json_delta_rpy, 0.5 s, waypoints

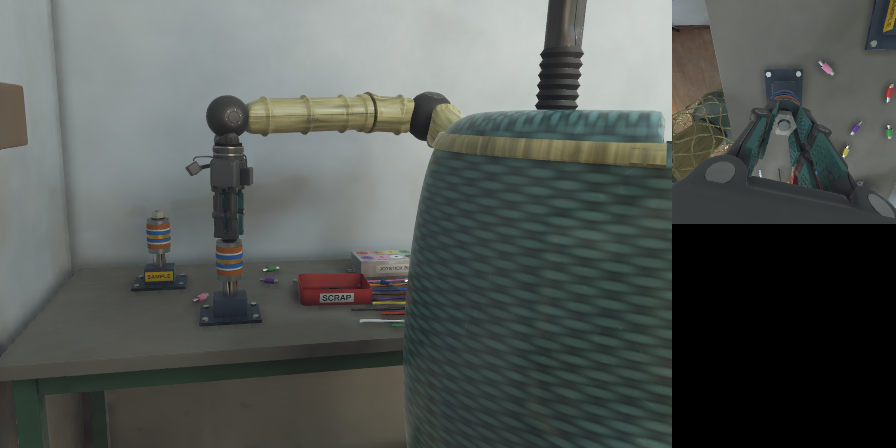R 704 -166 199, 0 0 -100, 46 -89 0, 25. Base. Camera -58 634 433, 52 -83 -20, -85 -53 3

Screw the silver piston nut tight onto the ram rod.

{"arm": {"position": {"x": -0.7, "y": -0.2, "z": -0.3}, "rotation": {"roll": 0.1, "pitch": 0.2, "yaw": -27.6}, "grip": 0.18}}
